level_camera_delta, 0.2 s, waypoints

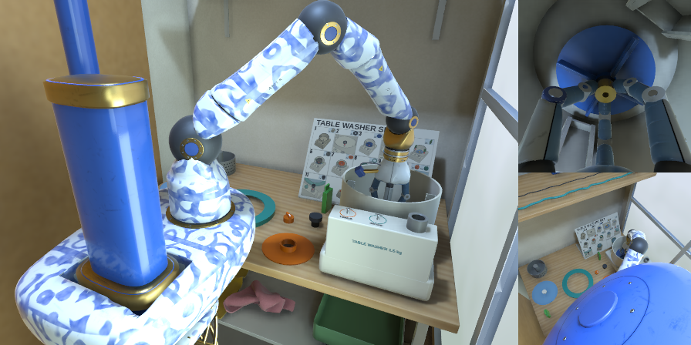R 350 452 803, 0 100 0, 43 0 90, 21, tips 0 -19 146, 18 10 147, -15 9 146. Base. Camera 569, 0 39 92, 100 0 0

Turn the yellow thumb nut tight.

R499500500500558500486t500513494i483491492m515491492 B500500500
